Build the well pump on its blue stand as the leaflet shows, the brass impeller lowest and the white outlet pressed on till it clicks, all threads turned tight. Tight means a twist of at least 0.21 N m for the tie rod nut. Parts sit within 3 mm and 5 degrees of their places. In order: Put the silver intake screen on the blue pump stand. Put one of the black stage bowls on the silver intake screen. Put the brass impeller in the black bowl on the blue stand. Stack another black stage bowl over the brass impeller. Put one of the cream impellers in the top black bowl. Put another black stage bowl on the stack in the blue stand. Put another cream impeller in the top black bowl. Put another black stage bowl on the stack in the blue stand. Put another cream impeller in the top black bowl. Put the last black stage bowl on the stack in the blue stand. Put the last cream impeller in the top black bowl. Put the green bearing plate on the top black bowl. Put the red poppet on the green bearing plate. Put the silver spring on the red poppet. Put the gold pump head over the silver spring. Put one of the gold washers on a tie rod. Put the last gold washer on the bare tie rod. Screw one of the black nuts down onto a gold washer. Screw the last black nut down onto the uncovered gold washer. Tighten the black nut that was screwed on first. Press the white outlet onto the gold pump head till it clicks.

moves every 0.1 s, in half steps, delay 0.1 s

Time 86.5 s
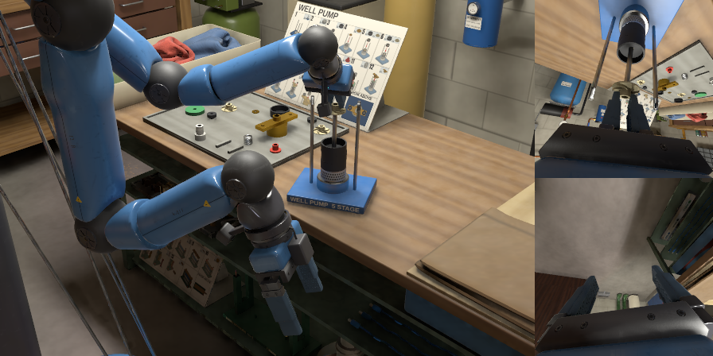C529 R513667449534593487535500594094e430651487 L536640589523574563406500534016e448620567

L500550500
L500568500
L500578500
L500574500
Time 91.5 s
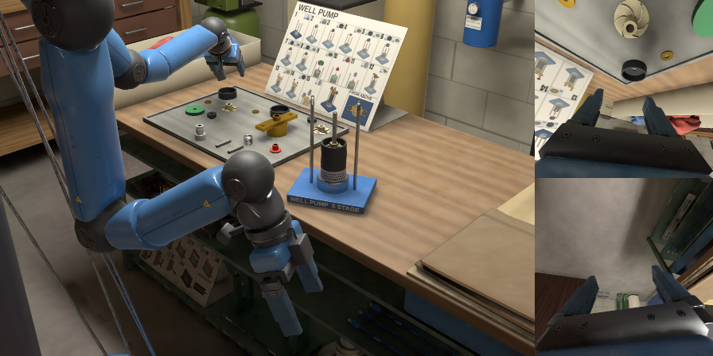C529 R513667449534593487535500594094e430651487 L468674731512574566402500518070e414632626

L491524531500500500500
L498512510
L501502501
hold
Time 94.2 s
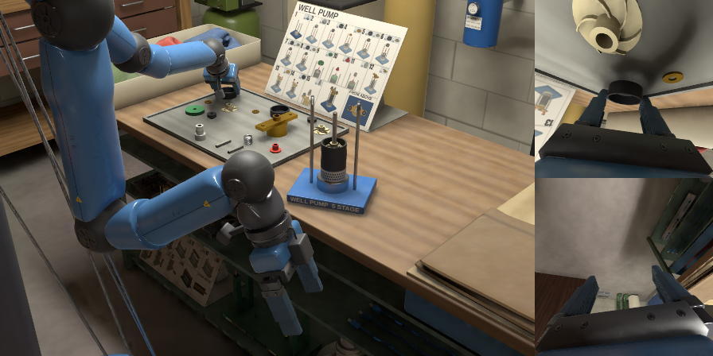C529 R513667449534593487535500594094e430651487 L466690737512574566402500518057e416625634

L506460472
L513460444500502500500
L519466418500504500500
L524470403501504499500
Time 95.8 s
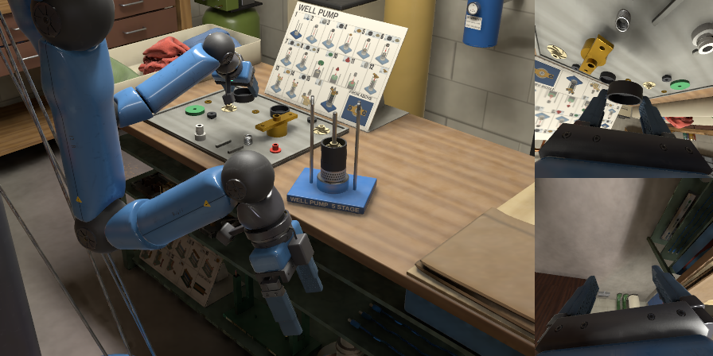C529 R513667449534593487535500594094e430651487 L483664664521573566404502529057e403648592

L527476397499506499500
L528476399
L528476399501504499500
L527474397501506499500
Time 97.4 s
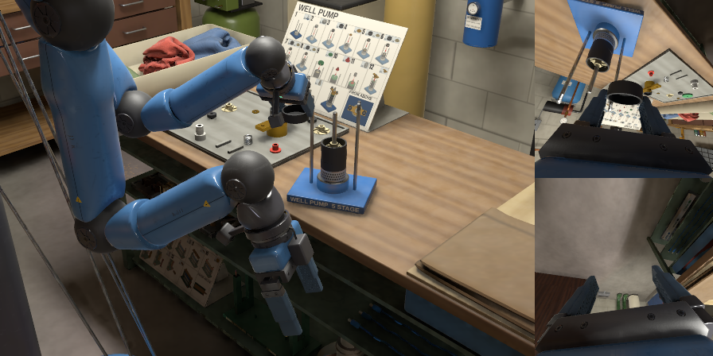C529 R513667449534593487535500594094e430651487 L517641582526572564407502536057e433634566

L578482498
L555496523499498501500
L533508543
L518510546
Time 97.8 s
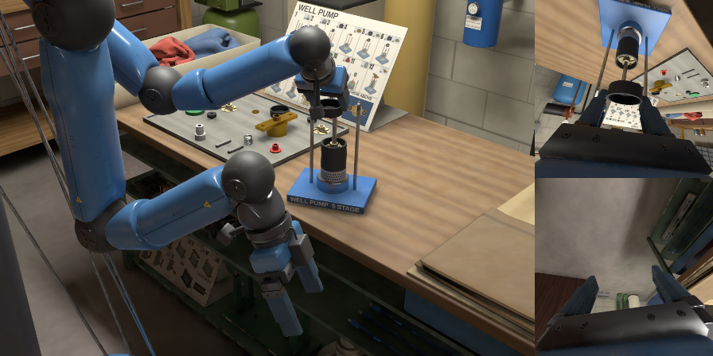C529 R513667449534593487535500594094e430651487 L534638582522574563406499533057e448620565

L512508536
L507504519
hold
hold
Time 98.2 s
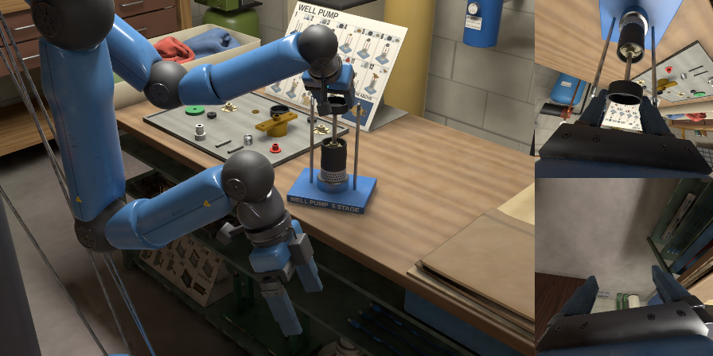C529 R513667449534593487535500594094e430651487 L536639589522574563406500534057e448620567

hold
L499504501
L497508503
L499516501
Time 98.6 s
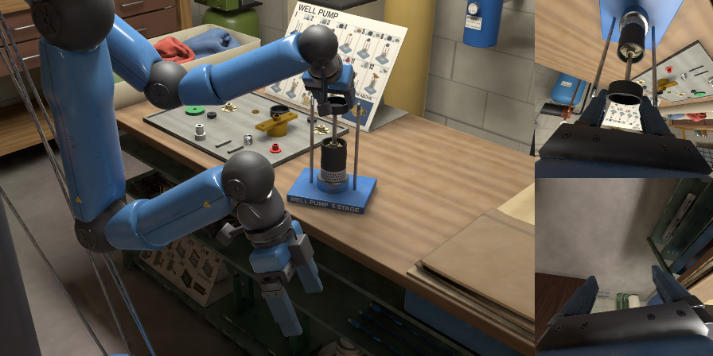C529 R513667449534593487535500594094e430651487 L536639588523574563406500534057e448620567

L500526500
L500542500
L500554500
L500562500
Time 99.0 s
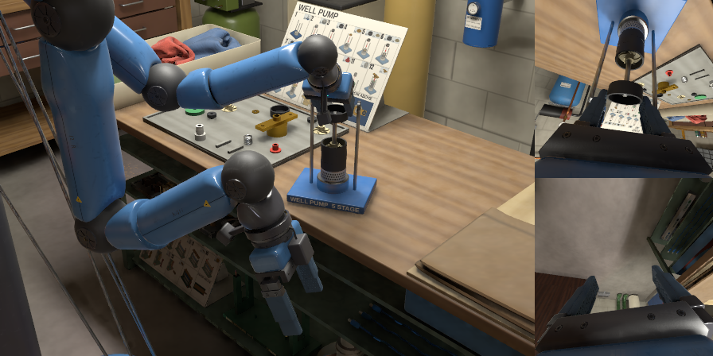C529 R513667449534593487535500594094e430651487 L536647589522574563406500534057e446622568

L500558500
L500542500
L499526499499500499510
L499512499499500499506
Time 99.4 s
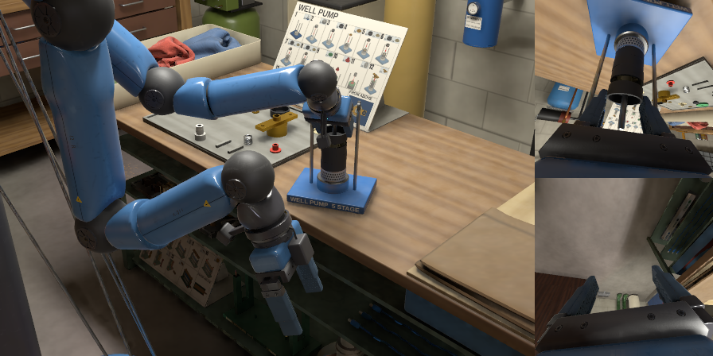C529 R513667449534593487535500594094e430651487 L536658589522574563406500534057e445624568

hold
hold
hold
hold
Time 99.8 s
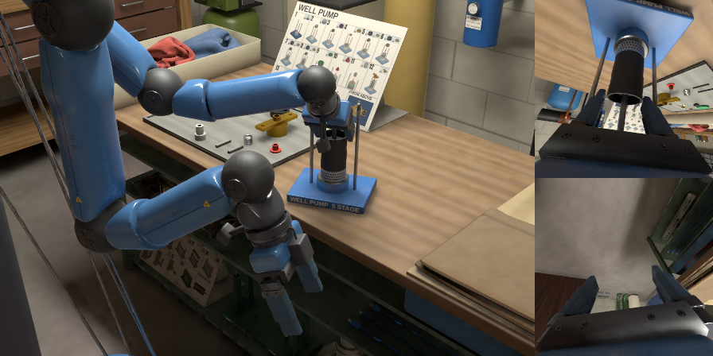C529 R513667449534593487535500594094e430651487 L536659589523574563406500534063e445624568

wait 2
L496488493
L493476481
L487460466
L482444454500500500467
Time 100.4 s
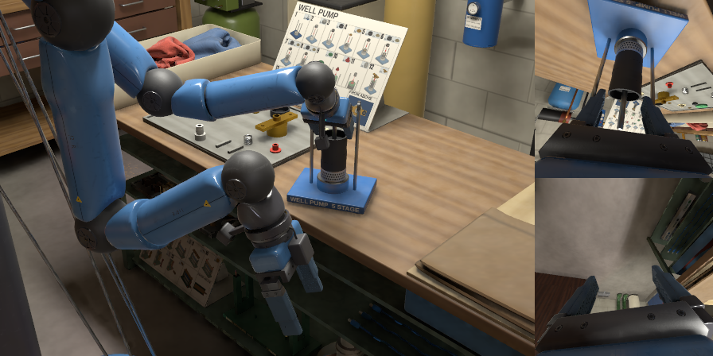C529 R513667449534593487535500594094e430651487 L535656586523574563406500534063e445624567

L476434460501502499500
L470430476503502497500
L460428505504502496500
L451426533507500493500
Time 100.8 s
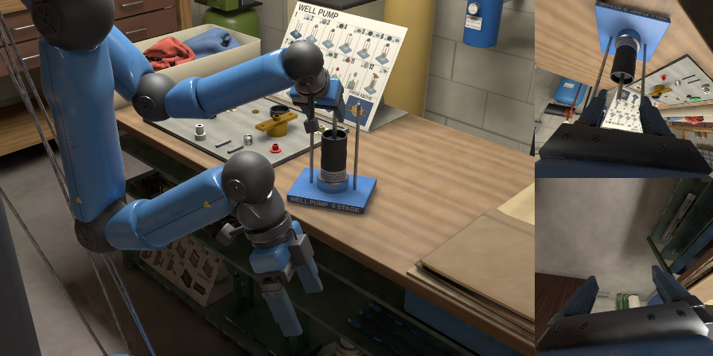C529 R513667449534593488535500594094e430651487 L529641579525573563406502535050e443625563

L446438559507500493500
L447452578506498492500
L451474591503494494500
L455492595503492497500
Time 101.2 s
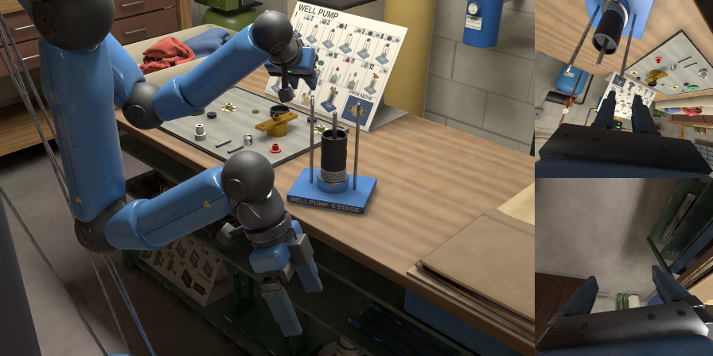C529 R512667449534593488535500594094e430651487 L518629592529569566407506535030e436631567

L459510596503490500500
L462520597501488501500
L463528595499488501500
L465532594499486501500
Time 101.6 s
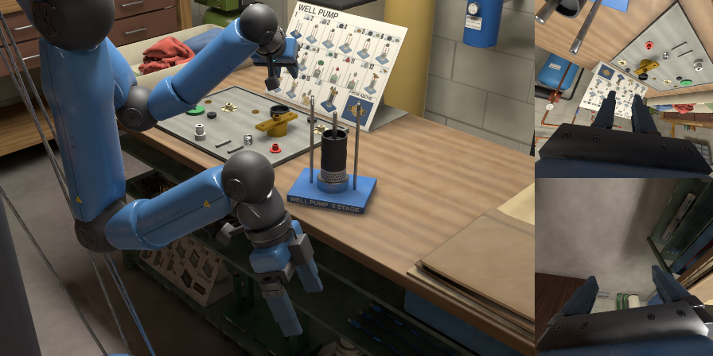C529 R513667449534593488535500594094e430651487 L509631613524569569404506528030e430637577

L465534594499486501500
L463536592499486501500
L462536591499486501500
L461536592499484501500
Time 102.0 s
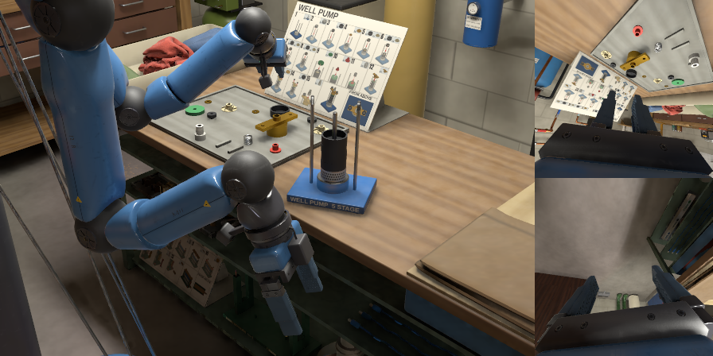C529 R513667449534593488535500594094e430651487 L501639634516570570402505518030e425640585

L461538592500484503500
L462540591498484504500
L463538589497486503500
L463538589499486501500
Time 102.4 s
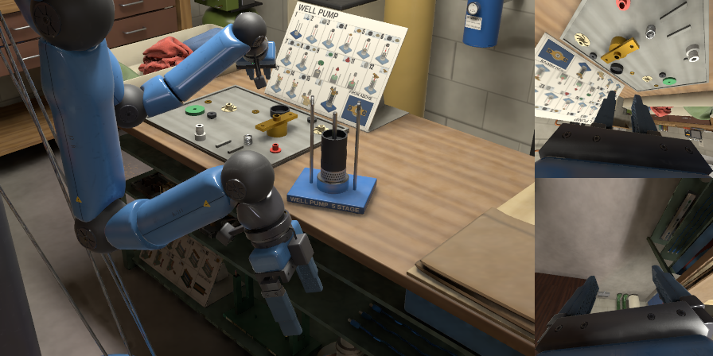C529 R513667449534593488535500594094e430651487 L492648654506571570400503506030e420642592

L462540588499486501500
L463538589499486501500
L463538589497486500500
L463538589497486500500
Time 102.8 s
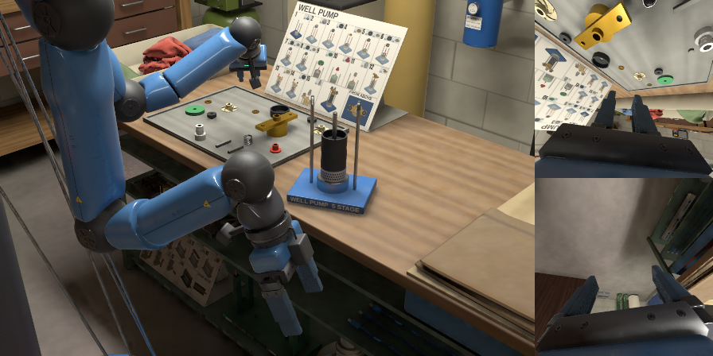C529 R513667449534593488535500594094e430651487 L484657674498572569400502495030e418641599

L462538591497486503500
L463538589497488503500
L463540589499488501500
L464542587500490500500
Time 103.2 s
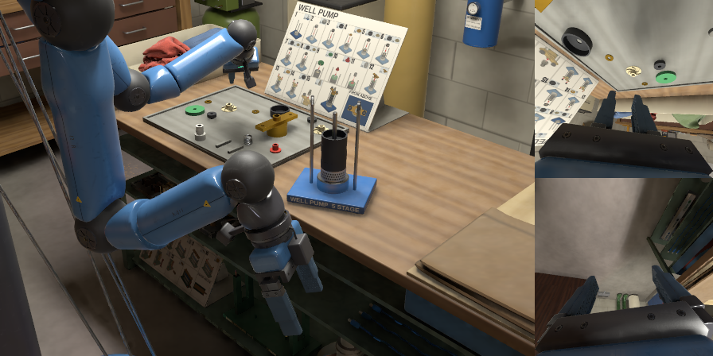C529 R513667449534593487535500594094e430651487 L476666694490574566401500484030e419639608

L467546578500492500500
L470548567500494500500
L477540546
L488526525500500500500
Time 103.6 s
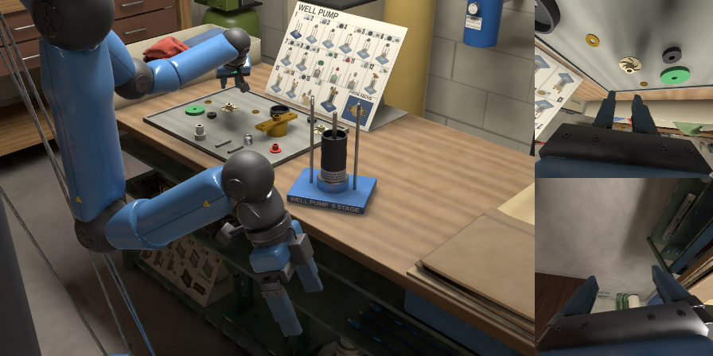C529 R513667449534593487535500594094e430651487 L469676711486574565402500478030e419635617

L495512510
L500502503
hold
hold
L501510499
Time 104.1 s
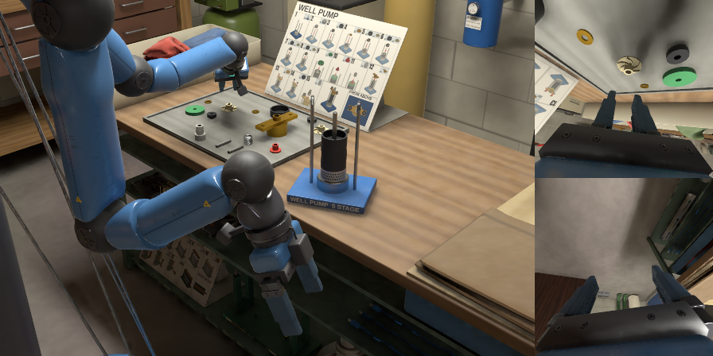C529 R513667449534593487535500594094e430651487 L468679713486574565402500479030e419634618

L500526497
L499542499
L499550499
L500542500
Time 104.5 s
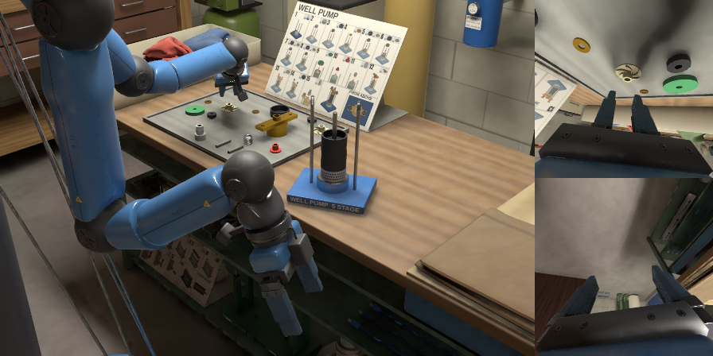C529 R513667449534593487535500594094e430651487 L468684713486574565402500479030e419634618

L501528499
L500514497
L499504499
hold
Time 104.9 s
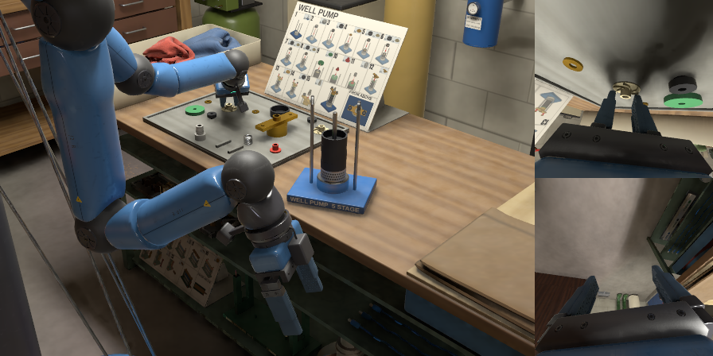C529 R513667449534593487535500594094e430651487 L468691713486574566402500479030e420633619

L500498500500500500483
hold
hold
hold
hold
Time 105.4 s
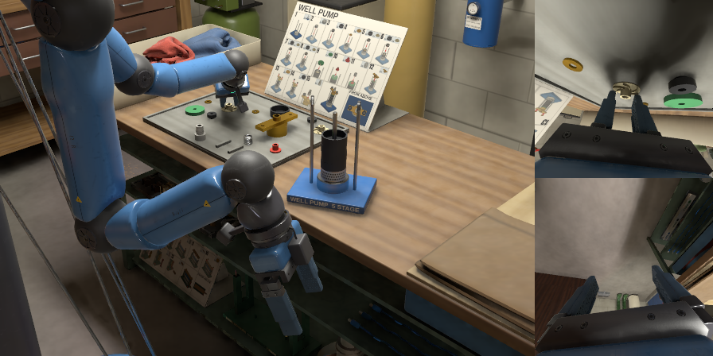C529 R513667449534593487535500594094e430651487 L468691713486574566402500479026e420633619

hold
hold
hold
L500486500500500500496
L501470499
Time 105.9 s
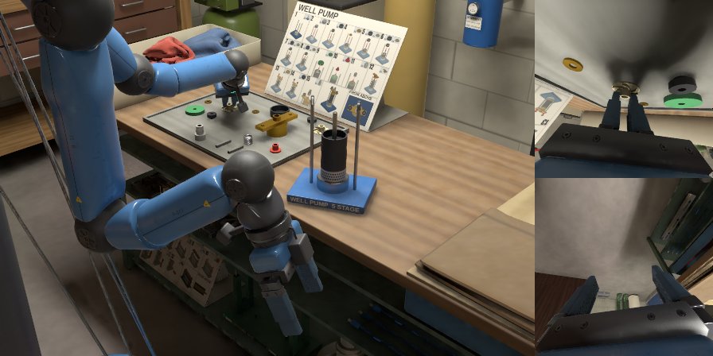C529 R513667449534593487535500594094e430651487 L468691713486574565402500479017e420633619

L503458489
L508452473500502500500
L516452447501506499500
L523456423501510499500
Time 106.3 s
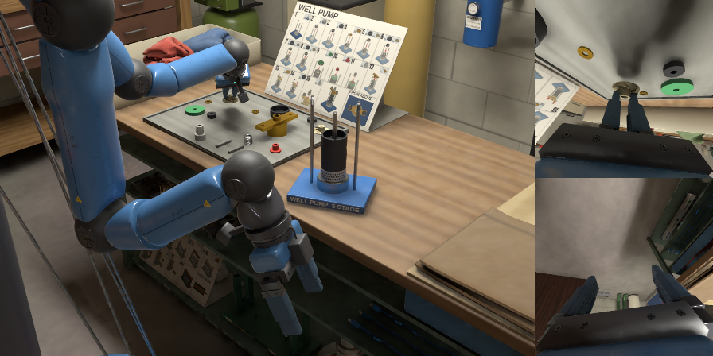C529 R513667449534593487535500594094e430651487 L469681709487574566402500480017e419635616

L528460410503510500500
L530464406503510500500
L530466403503512500500
L530466403501514499500
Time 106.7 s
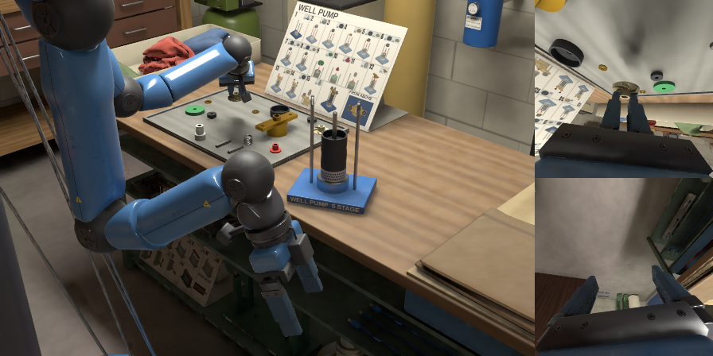C529 R513667449534593487535500594094e430651487 L476672686494573568401502490017e414642603

L530464403501514499500
L531464405501512499500
L531464405501512499500
L531466405503514500500
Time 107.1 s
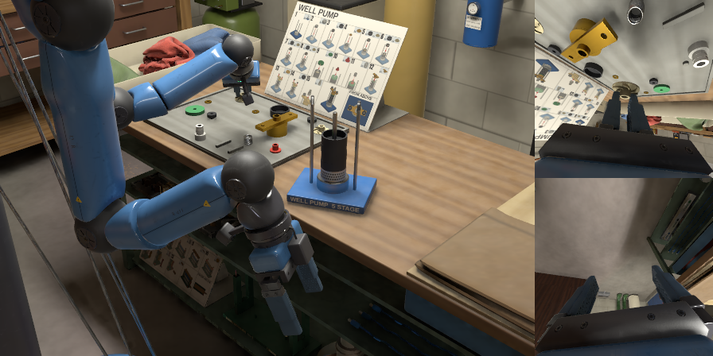C529 R512667449534593487535500594094e430651487 L483664665502572569400503500017e411645594

L531466405503514500500
L532466403501514499500
L532464403501514499500
L534466405501514499500
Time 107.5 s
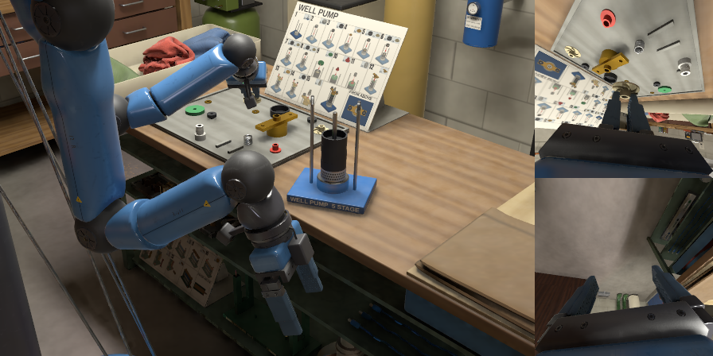C529 R513667449534593487535500594094e430651487 L489657646509571570401504510017e411646589

L534466405501514499500
L532466403501514499500
L531464405501514499500
L530464406501514499500
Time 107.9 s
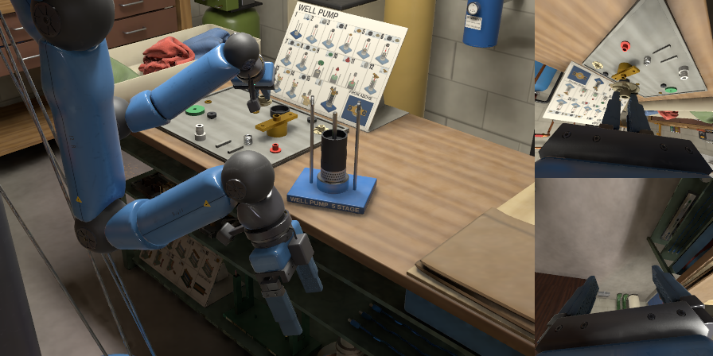C529 R513667449534593487535500594094e430651487 L496649625517570570402504520017e414645583

L528464405503514497500
L530466403502514496500
L534466405500512497500
L539470408500510500500
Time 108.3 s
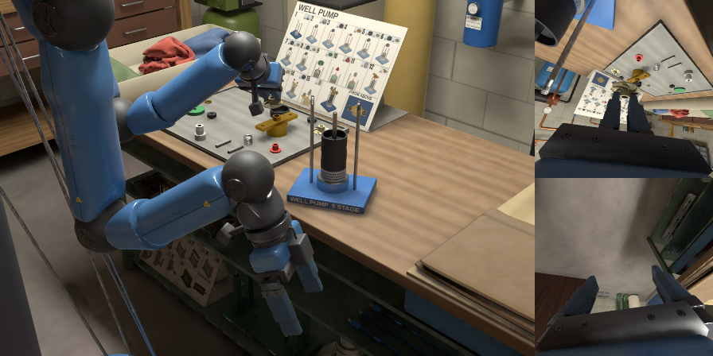C529 R513667449534593487535500594094e430651487 L502642604526568569405506530017e418643576

L551474414497508503500
L563478421496506504500
L575486434494504505500
L585492450494502508500
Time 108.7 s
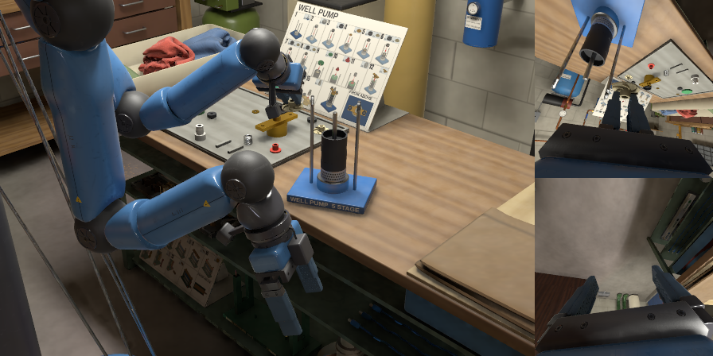C529 R512667449534593487535500594094e430651487 L515636586528570566406504535017e429636567

L586500471494500508500
L578506492493498507500
L556510521
L533512543
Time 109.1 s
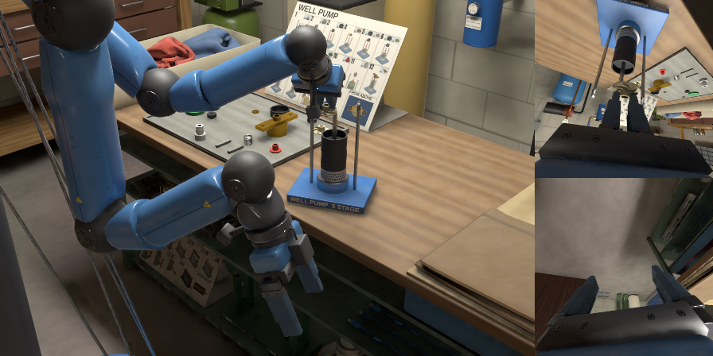C529 R513667449534593487535500594094e430651487 L532637581523574563406500534017e445622563

L518514546
L510508537500500500500
L505504520
hold
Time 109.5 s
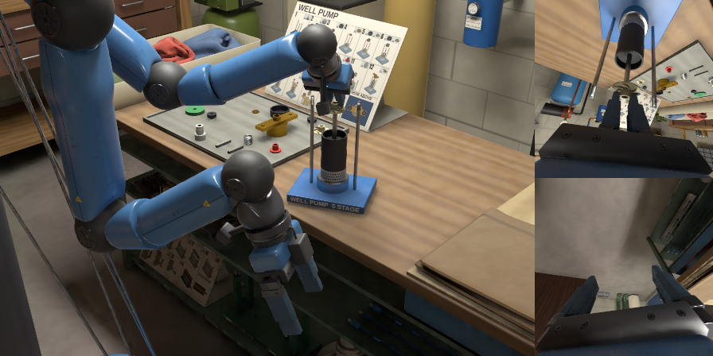C529 R512667449534593487535500594094e430651487 L536639589523574563406500534017e448620567

hold
hold
L499502499
L501506499
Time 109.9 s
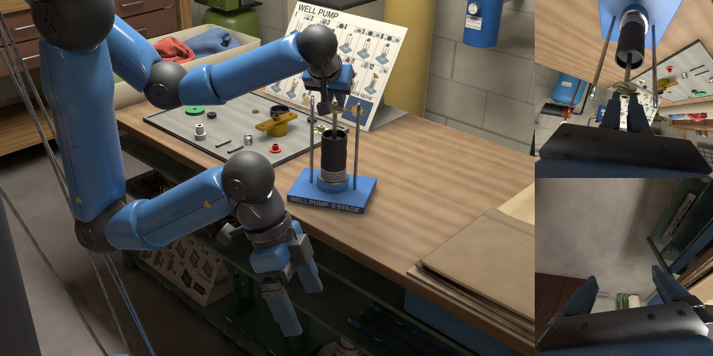C529 R513667449534593487535500594094e430651487 L536639589523574563406500534017e448620567

L501514499
L500524500
L499542499
L500556500
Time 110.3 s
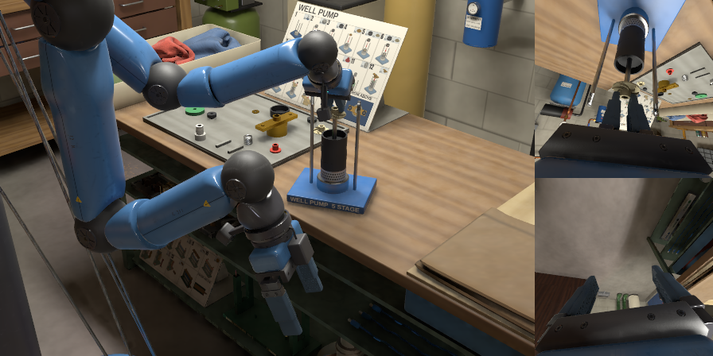C529 R512667449534593487535500594094e430651487 L536643589523574563406500534016e448621567

L500560500
L500556500
L499540499
L499524499500500500510
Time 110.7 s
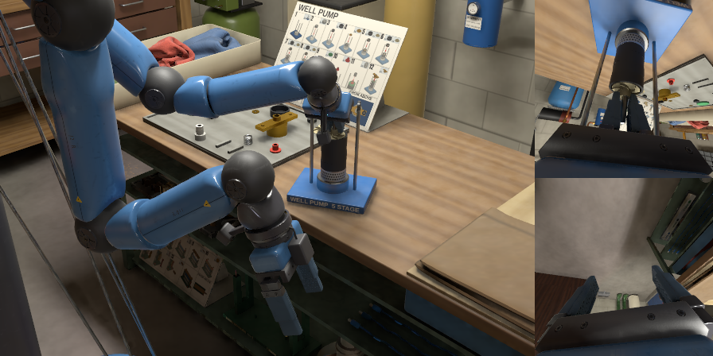C529 R513667449534593487535500594094e430651487 L536656589523574563406500534016e446623568

L500512500500500500508
hold
hold
hold
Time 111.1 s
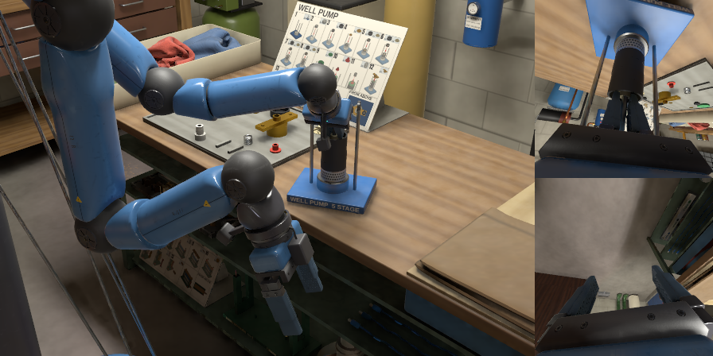C529 R513667449534593487535500594094e430651487 L536658589523574563406500534020e445624568

hold
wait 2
L496490490
L492476480
L488458467
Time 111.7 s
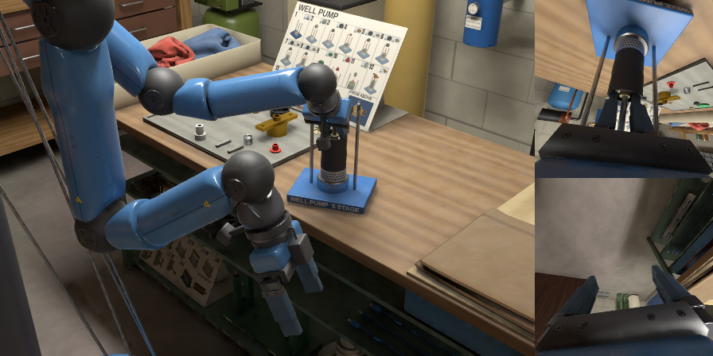C529 R513667449534593487535500594094e430651487 L536657588523574563406500534024e445624567

L481444460500500500540
L474428470501500499540
L469418491503500497540
L466416519504502499540
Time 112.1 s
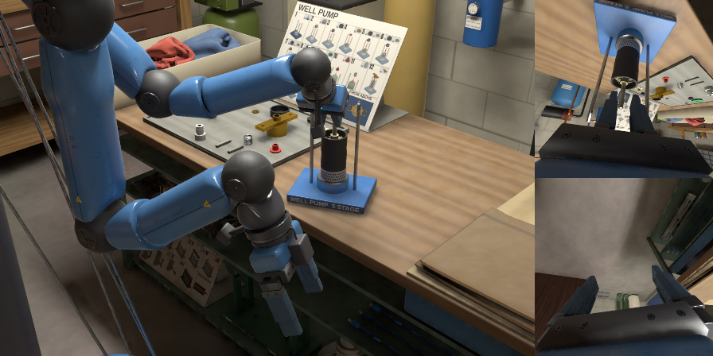C529 R513667449534593487535500594094e430651487 L532645581523574563406500534024e444624564

L463422546504502499532
L467442570506502497500
L471470583
L478500593
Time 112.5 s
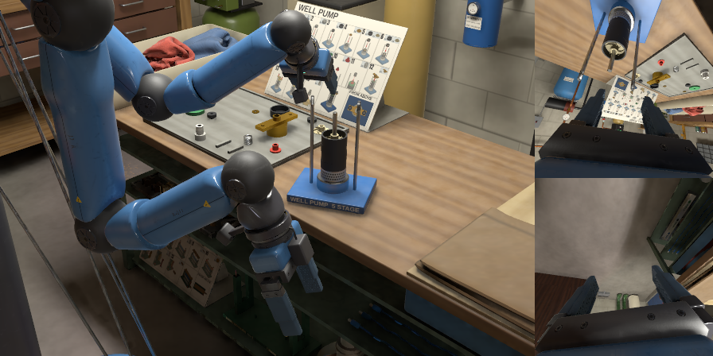C529 R513667449534593488535500594094e430651487 L525629589526571565407501536064e441627567

L483522596501500499500
L486534596
L486540596500500500500
L487542594499500501500
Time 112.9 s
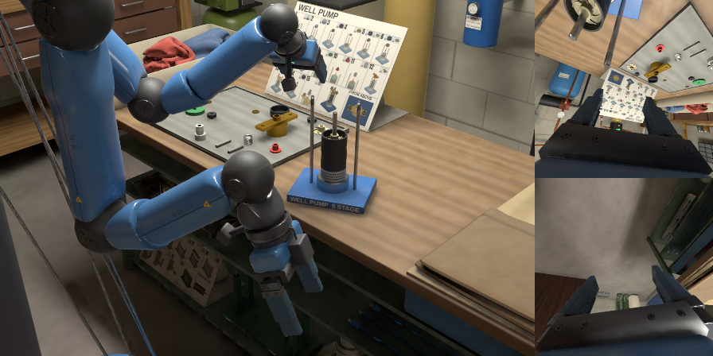C529 R513667449534593488535500594094e430651487 L520634613527571565407502536070e435634579

L486542593499500501500
L485540594499500501500
L485540594
L486540596499498501500
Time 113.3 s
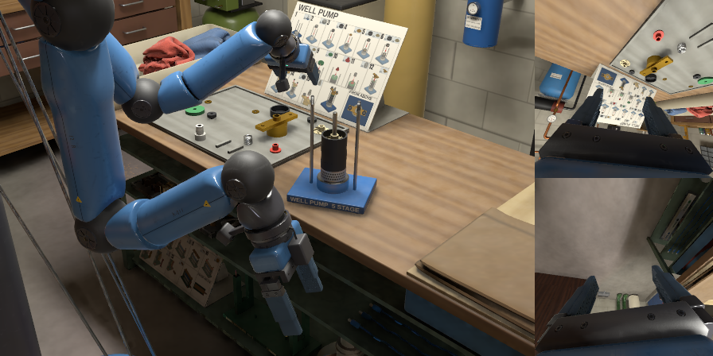C529 R513667449534593488535500594094e430651487 L517643634526572565407501536070e430637588

L485542594
L486542593
L486544593499500501500
L487544592
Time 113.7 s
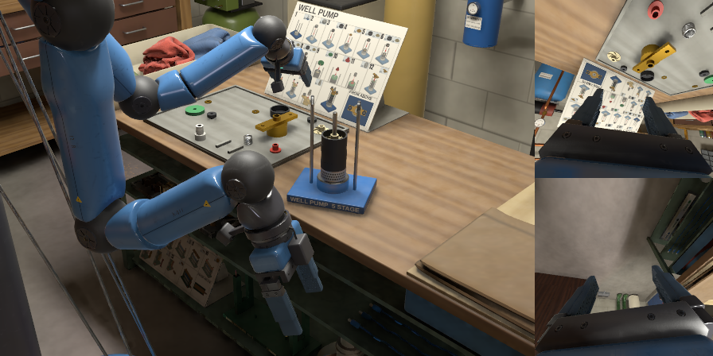C529 R513667449534593487535500594094e430651487 L514653655525573564407501536070e427637596

L487542592
L486542593500498500500
L486542593499498501500
L486544590
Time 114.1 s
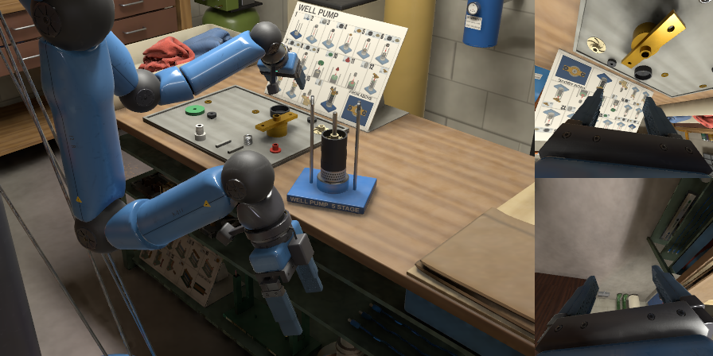C529 R513667449534593487535500594094e430651487 L511661673524573564406500535070e427636602

L488546589
L486550582
L488548572499500499500
L490538551
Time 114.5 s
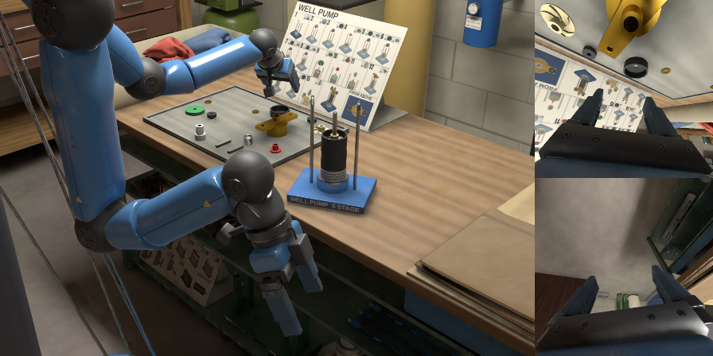C529 R513667449534593487535500594094e430651487 L508672692523574563406500534070e428632611

L494526528500500500500
L498512510
hold
hold
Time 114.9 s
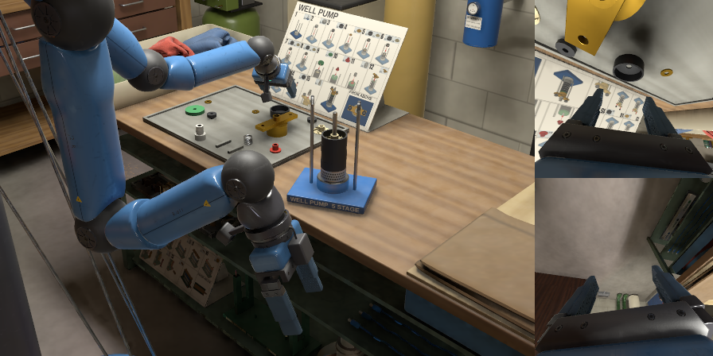C529 R513667449534593487535500594094e430651487 L507678700523574563406500534070e429630616

hold
hold
L500512500
L499526501
